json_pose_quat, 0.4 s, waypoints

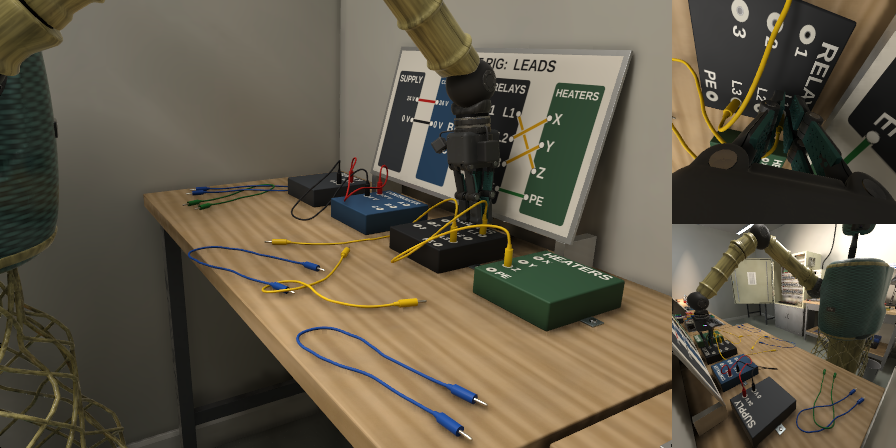R 869 -339 933, 1 -16 -99, 100 4 0, 11. Base. Camera 194 -1133 1230, 42 86 -30, 90 -44 0
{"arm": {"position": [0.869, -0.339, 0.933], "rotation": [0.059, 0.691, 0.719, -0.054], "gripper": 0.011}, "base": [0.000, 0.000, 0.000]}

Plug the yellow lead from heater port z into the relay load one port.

{"arm": {"position": [0.870, -0.337, 0.917], "rotation": [0.053, 0.691, 0.720, -0.051], "gripper": 0.000}}
